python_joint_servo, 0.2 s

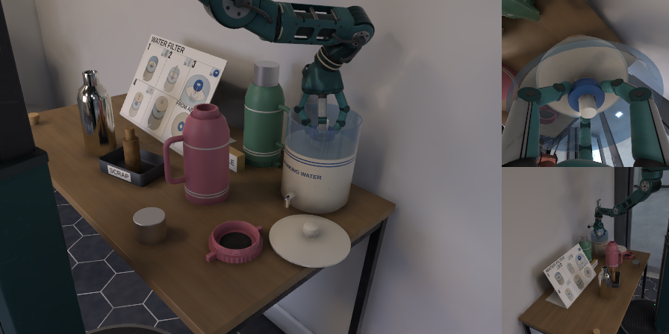R joints 37 45 40 27 -104 58, 498 -277 182, -2 -13 -99, -5 -99 13, 52, tips 0 -33 152, 30 17 152, -30 17 152. Torso joints 814. Base. Camera -332 -646 571, 72 49 -48, 58 -81 4
arm.servo_j([0.646, 0.792, 0.705, 0.466, -1.823, 1.021])
arm.gripper.move(0.052)
arm.move_thumb(0.000, -0.033, 0.152)
arm.move_index(0.030, 0.017, 0.152)
arm.move_middle(-0.030, 0.017, 0.152)
torso.move(0.814)
base.move(0.000, 0.000, 0.000)

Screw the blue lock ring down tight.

arm.servo_j([0.665, 0.684, 0.917, 0.563, -1.646, 1.506])
arm.gripper.move(0.037)
arm.move_thumb(0.000, -0.007, 0.141)
arm.move_index(-0.003, -0.001, 0.134)
arm.move_middle(0.002, -0.001, 0.135)
